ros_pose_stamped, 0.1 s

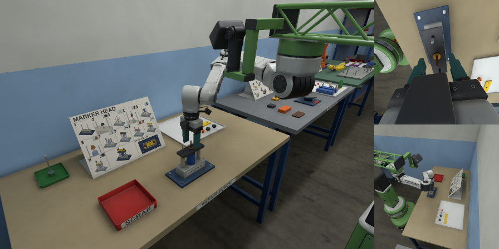R 599 253 966, 0 0 -100, 99 12 0, 58. Base. Camera -75 765 1484, 72 -52 -45, -59 -81 0
pose: {position: {x: 0.5991, y: 0.2532, z: 0.9665}, orientation: {x: 0.665, y: 0.747, z: -0.001, w: 0.001}}
gripper: {position: 0.0578}
base: {forward: 0.0000, left: 0.0000, turn_left: 0.000}

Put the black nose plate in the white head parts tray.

pose: {position: {x: 0.5997, y: 0.2533, z: 0.9408}, orientation: {x: 0.665, y: 0.747, z: 0.001, w: 0.000}}
base: {forward: -0.0001, left: 0.0001, turn_left: 0.000}
